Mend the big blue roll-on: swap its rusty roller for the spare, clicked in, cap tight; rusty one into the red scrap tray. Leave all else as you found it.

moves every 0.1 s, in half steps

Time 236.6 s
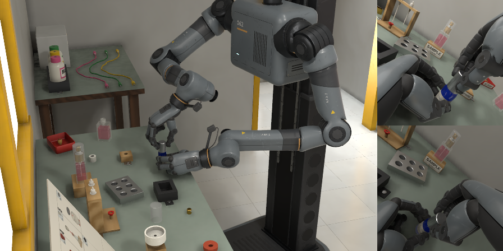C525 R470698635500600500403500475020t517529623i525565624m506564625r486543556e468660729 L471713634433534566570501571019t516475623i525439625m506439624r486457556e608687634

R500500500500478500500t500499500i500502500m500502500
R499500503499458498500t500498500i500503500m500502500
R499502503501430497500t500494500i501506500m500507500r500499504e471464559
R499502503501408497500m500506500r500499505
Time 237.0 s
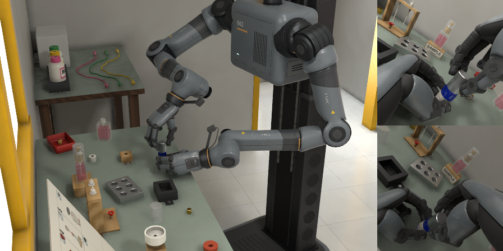C525 R470698635500600501421500438029t517525623i526570624m506569625r487542558e464655736 L471713634433534566570501571019t516475623i525439625m506439624r486457556e607687634

R498502501501398497500i500503500r500499505
R498502501501394497500r500499505e472432556
R499500503501396497500r500499505
R499500503500398496500r500499504
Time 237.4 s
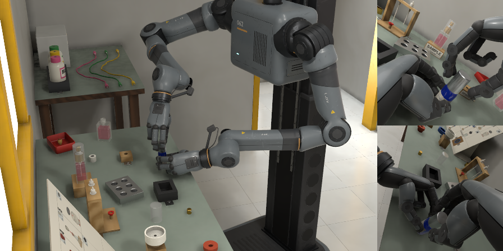C525 R470698636499600501488501401033t517522623i526572624m506572625r487541565e458641748 L471713634433534566570501571019t516475623i525439625m506439624r486457556e607686634

R498502501500406496500
R496500500500414496500
R497500499501418497500
R499498498501418497500
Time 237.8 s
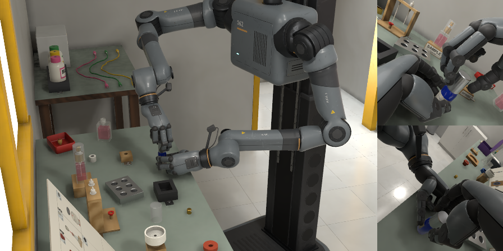C525 R469698636499600501550501414033t517522623i526572624m506572625r487540566e454628743 L471713634433534566570501571019t516475623i525439625m506439624r486457556e607686634

R500498500500416496500
R502498499500406496500
R502498499501398497500
R501498497503394496500
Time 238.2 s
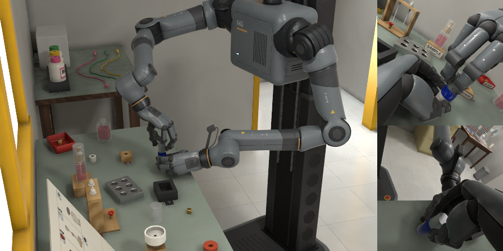C525 R469698636499600499591500459033t517522623i526572624m506572625r487540566e455631729 L471713634433534566570501571019t516475623i525439625m506439624r486457556e607686634

R501498497503394496500
R501498497503394496500e532494396 Lt508455478
R500498500502398499500
R500496500503430501500
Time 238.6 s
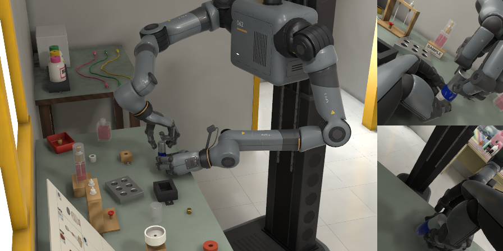C525 R470698635500600499591500541033t517522623i526572624m506572625r487540566e461631708 L471713634433534566570501571019t517475623i525438625m506440624r486457556e607687634

R502498499503472501500
hold
hold
hold
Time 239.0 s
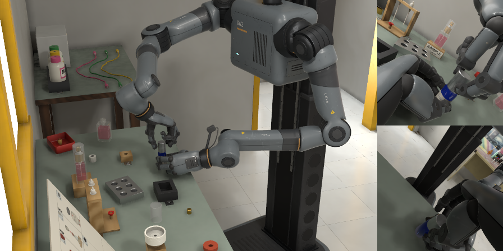C525 R470698635500600500589500546033t517522623i526572624m506572625r487540566e463631705 L471713634433534566570501571019t517475623i525438625m506440624r486457556e607687634

R500500500
hold
R499502503
hold
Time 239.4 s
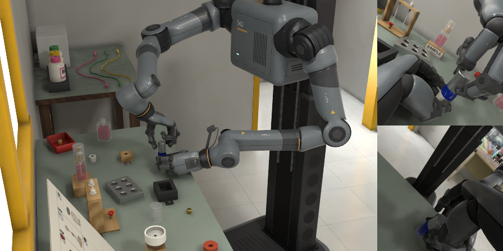C525 R470698636500600500589500546033t517522623i526572624m506572625r487540566e463631705 L471713634433534566570501571019t517475623i525438625m506440624r486457556e607687634

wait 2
Rt500504500i500496500m500495500
hold
Rt500504500i500496500m500495500
Rt500504500i500496500m500495500
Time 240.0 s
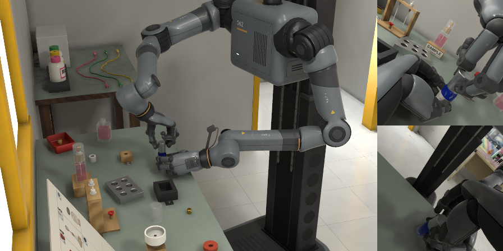C525 R470698636500600500589500546026t517525623i525568624m506567625r487540566e462631705 L471713634433534566570501571019t517475623i525438625m506440624r486457556e607687634

Rt500499500i500496500m500495500
Ri500496500m500495500
Ri500496500m500499500
Ri500496500
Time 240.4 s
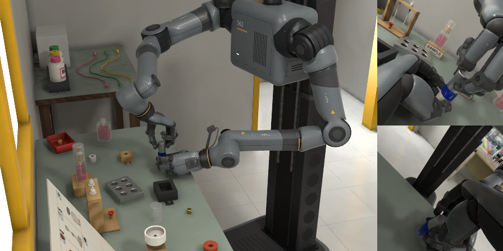C525 R470698636500600500589500546022t517525623i525563624m506562625r487540566e462631705 L471713634433534566570501571019t517475623i525438625m506440624r486457556e607687634

Ri500496500
Ri500496500
R499500498500502500500t500502500i500499500m500499499
R500500500500516500500t501510498i500497498m500495498r500500499
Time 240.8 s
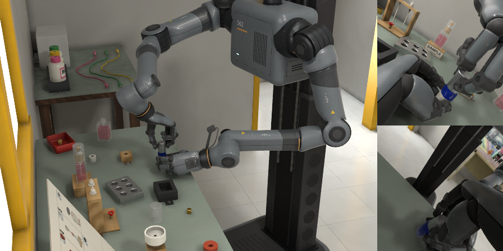C525 R470698636500600500589500546020t517525623i525560625m506563625r487540566e462631705 L471713634433534566570501571019t517475623i525438625m506440624r486457556e607687634

R502502499500536500500t501514497i500495498m500493497r500500497
R502502499500558500500t501515496i499493498m500492497e479502545
R503502501498576501500t501516496i499492498m500491497r500500497
R503502501499586503500t502519495i499491497m500490496r500500497
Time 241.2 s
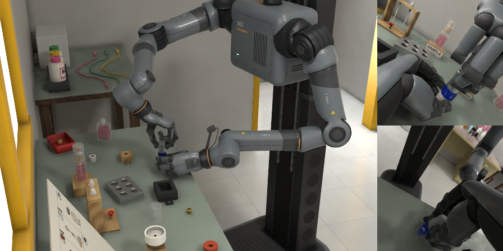C525 R470698635500600500600500506016t517528623i525559624m506562624r487540563e458632715 L471713634433534566570501571019t517475623i525438625m506440624r486457556e608687634

R504504498501594502500t502521493i499490496m500489495r500500497e478498585
R503504496500596500500t502524492i499489496m500488495r500500497 Lt506455478i497527487
R502504495498596501500t503525491m500487494r500500497e486484578
R500504496499592503500
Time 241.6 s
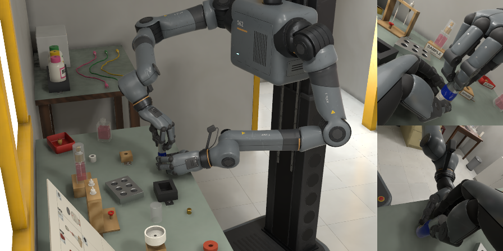C525 R470698635500600501584501446015t517528623i525558624m506561624r487540560e454630733 L471713634433534566570501571019t517475623i525438625m506440624r486457556e607686634

R500504496499588503500r500501498
R500506496498584501500e501500547
R500504496498580501500e512548548
R497504495499582503500t502524491i499489495r500501499e523582538
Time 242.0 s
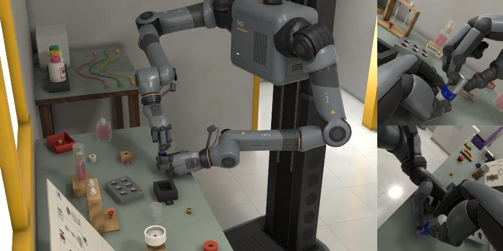C525 R471698634501600501528501404015t517529623i525558624m506561624r487541557e455631744 L471713634433534566570501571019t517475623i525438625m506440624r486457556e607686634

R495504496499592503500
R494504494497598504500
R494502494498598505500
R494502494500598504500
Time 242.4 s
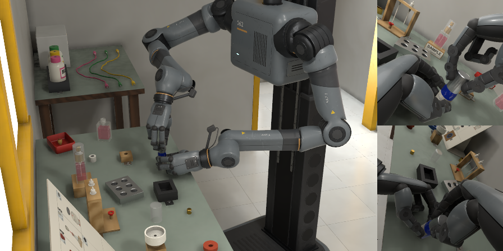C525 R470698634501600500460501409015t515528623i524557623m506561624r487542557e461648746 L471713634433534566570501571019t517474623i525438625m506439624r486457556e607687634

R494500497500598504500i499491497r500501500
R493500499500584504500e526542443
R495500498499546503500t508526492i499493498
R496500500501516502500
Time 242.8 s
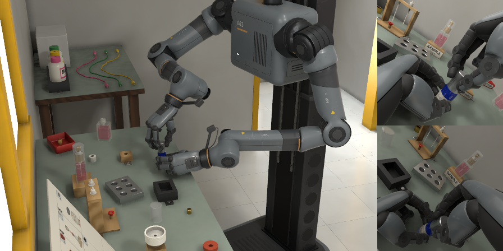C525 R470699633501600499418500443013t515529623i524554623m506562624r486543557e466657736 L471713634433534566570501571019t517474623i525438625m506439624r486457556e607687634

R496500502t506522493i500497499
Rt505524492i500495498m500485493
Rt503515496i500497499m500490496
Rt500503500i500499500m500498500
Rt500499500i500501500m500501500
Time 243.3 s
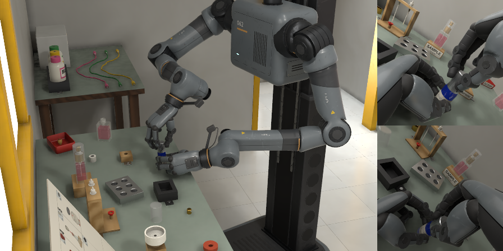C525 R470699633500600500417500444014t516528623i524555623m506563625r486543557e466657736 L471713634433534566570501571019t517474623i525438625m506439624r486457556e607687634

Ri500502500m500502500
Rt500499500i500502500m500502500
Rt500499499i500503500m500503500
Rt500494500i501512501m500507500r500499503
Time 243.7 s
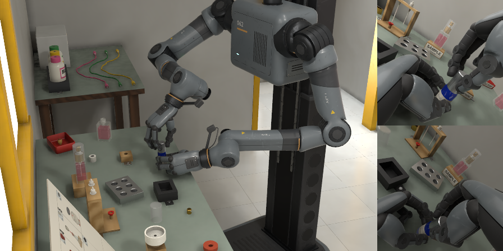C525 R469699633500600500417500445019t516525623i524557623m506565625r486543557e466657736 L471713634433534566570501571019t517474623i525438625m506439624r486457556e607687634

Rt501494500i501514501r500499505
R500500500500498500500r500499505
R500500500500496500500t501500500r500499505
R500500500500488500500t500502500r500499505
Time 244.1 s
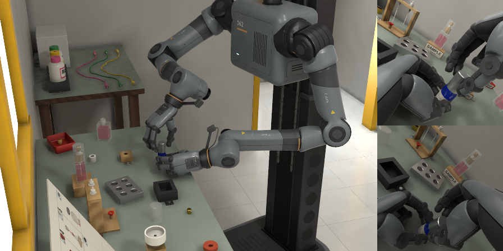C525 R469699633500600500418500443035t517520623i526571624m506571625r487541562e466657736 L471713634433534566570501571019t517474623i525438625m506439624r486457556e607687634

R498502501500472500500r500499504
R499502503502454499500
R500500504501438497500
R499500507501428497500e477454546
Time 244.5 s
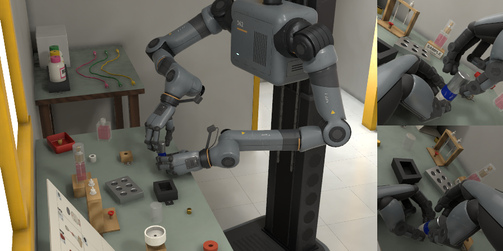C525 R469699634500600501440500420033t517522623i526571624m506571625r487540566e463653743 L471713634433534566570501571019t517474623i525438625m506439624r486457556e608687634

R498500508499424498500
R497500506499434498500
R497500504499464498500
hold
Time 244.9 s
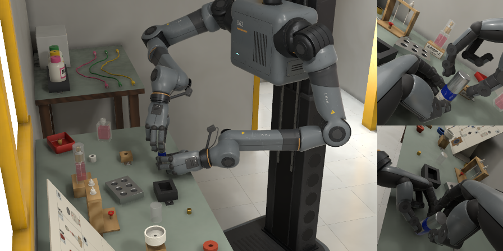C525 R469699635500600500480500402033t516522623i526571624m506571625r487540566e459644749 L471713634433534566570501571019t517474623i525438625m506439624r486457556e607687634

hold
Rt500501500i500499500m500498499
Rt500504500i500496500m500494499
Rt500504500m500495500
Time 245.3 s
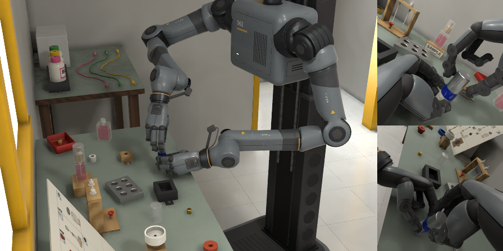C525 R469699635500600500480500402028t517524623i526569624m506568624r487540566e459644749 L471713634433534566570501571019t517474623i525438625m506439624r486457556e607687634

Rt500504500i500496500m500496500
Rt500504500i500496500m500496500
Ri500496500m500495500
Rt500503500i500496500m500496500
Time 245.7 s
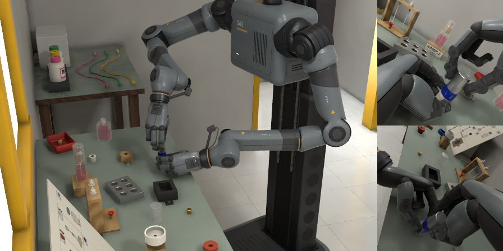C525 R469699635500600500480500402020t517527623i525565625m506563624r487540566e459644749 L471713634433534566570501571019t517474623i525438625m506439624r486457556e607687634

Rt500499500i500501500m500495500
Rm500495500
Rt501510498i500494499m500497499r500500499
R500500500500502500500t502517496i499490498m500494497r500500497
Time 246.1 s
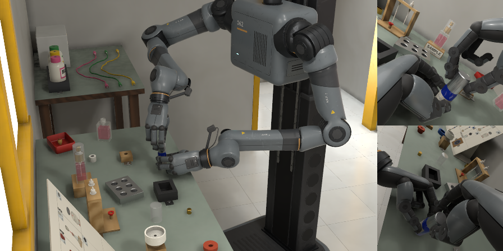C525 R469699635500600500480500402017t517528623i525564625m506560625r487541566e459644749 L471713634433534566570501571019t517474623i525438625m506439624r486457556e607687634

R500500500500516500500t501513497i499493498m500495497
R500500500500532500500t501514496i499492498m500494497r500500497
R500500500501552502500t502517495i499490497m500493496r500500497
R500500500501564502500t503518494r500500497e515536474
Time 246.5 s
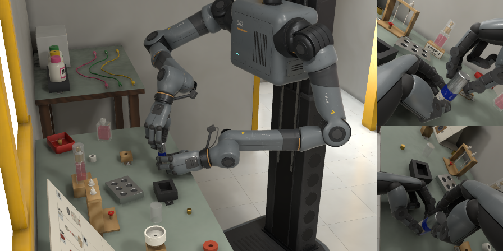C525 R469699635500600500452500412015t514530623i525564625m506559623r487541562e461649747 L471713634433534566570501571019t517474623i525438625m506439625r486457556e607687634

R500498500498544501500t505520493i499488496m500492496r500500497
R500498500498518501500t506523492i499487495m500492496r500500497
Rt507525491i499485495m500491496
Rr500501498
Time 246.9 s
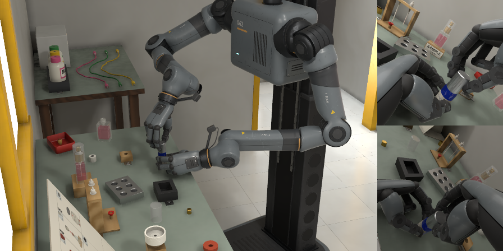C525 R469699635500600499441500420013t513531623i525564625m506557623r487541558e463652745 L471713634433534566570501571019t517474623i525438625m506439625r486457556e608686633

Rt508524491
Rr500501499
hold
Rt508524491i499484494m500492497r500501499
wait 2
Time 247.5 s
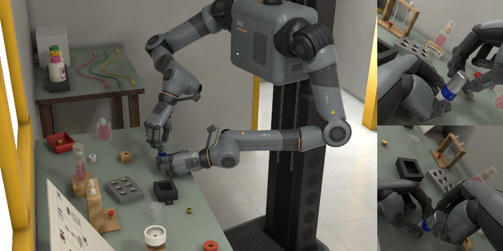C525 R469699635500600500441500419013t514531623i525564625m506557623r486543556e463652745 L471713634433534566570501571019t517474623i525438625m506439625r486457556e608686633

R502498499t504513496i499492497m500497498 Lt502476493i499515495m500511496
Rt500501500i500500501m500501500 Lt501500500i500501500m500501500
Rt500499500i500501500m500501500 Lt500501500i500499500m500499500
Rt500499500i500501500m500501500 Lt500501500i500499500m500499500
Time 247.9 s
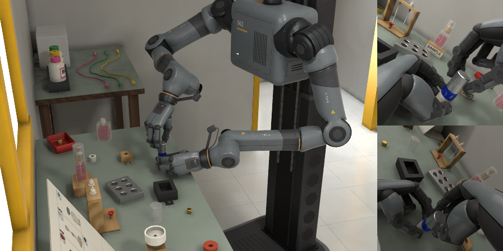C525 R469698635500600500441500420017t513529623i525566625m506558623r486543556e463652745 L471714634433534566570501571024t517477624i525436626m506438625r486457556e608686633

R500496500502500499500t500498500i500502500m500502500 Lt500501499i500498499m500498499
R500492500t500498500i500502500m500503500 Lt500501499i500498499m500498499
R500484500t502491500i501507500m500512501r500498504 Lt500505499i501491499m500490499r500501504
R500474500t502487500i501512499m500517501r500498506 Lt500509500i501487500m500486500r500502506
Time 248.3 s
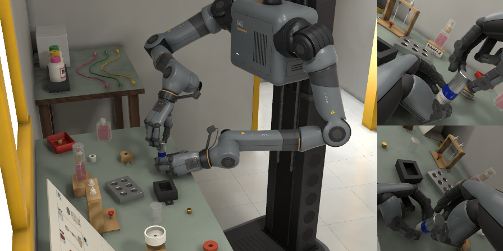C525 R469696635501600500441501420029t514524623i526572625m506567624r487541559e462651744 L471714634433534566570501571033t517480623i526430624m506431624r487458559e607686634

R500464500t502484501i501516500m500520501r500498507 Lt500512501i501484500m500484500r500502507
R496458502496500502500t502487501m500515501r500500506 L502498499t500510501i501487500m500487500r500501505
R485454515479506503500m500508500r500500504 L509494491i501493500r500501504
R474452528461512503500t501497500 L519490481
